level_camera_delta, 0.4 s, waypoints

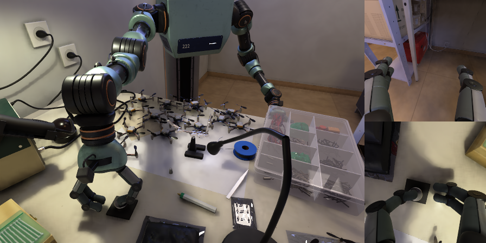R -150 379 261, 4 96 -28, -100 3 -6, 27, tips 0 -22 128, 12 22 131, -12 22 131. L 476 590 819, -12 33 -94, -99 3 14, 126, tips 0 75 145, 12 -74 147, -12 -74 147. Camera 1134, 0 55 84, 100 1 0

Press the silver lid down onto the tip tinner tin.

R499521502501500501501t500499503i500500500m500499500 L500500499500500500500
